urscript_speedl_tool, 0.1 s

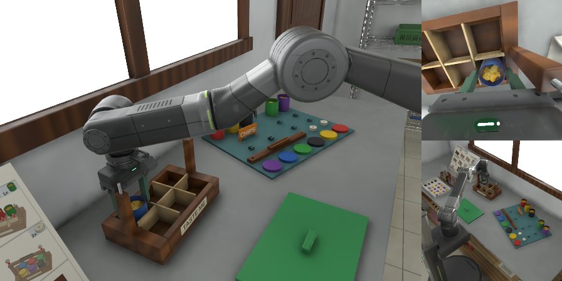R -205 448 525, 0 100 0, -54 0 -84, 65. Base. Camera 526, -3 48 88, 100 5 0

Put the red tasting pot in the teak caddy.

speedl(in_tool([-0.002, -0.004, -0.106, 0.00, 0.00, 0.00]), a=5)
rq_move(104)
set_base([0.000, 0.000, 0.00])
